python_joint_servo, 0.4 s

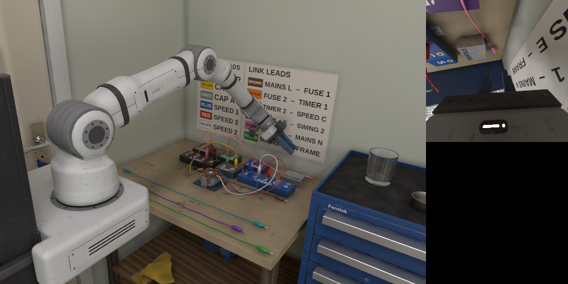R joints 4 69 59 -64 55 -56, 802 -220 111, 18 -74 -64, 98 11 15, 23. Torso joints 602. Base. Camera -376 -642 602, 78 52 -36, 56 -82 3
arm.servo_j([0.076, 1.205, 1.021, -1.109, 0.951, -0.978])
arm.gripper.move(0.023)
torso.move(0.602)
base.move(0.000, 0.000, 0.000)

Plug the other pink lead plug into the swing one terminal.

arm.servo_j([0.032, 1.204, 1.085, -1.080, 0.935, -0.907])
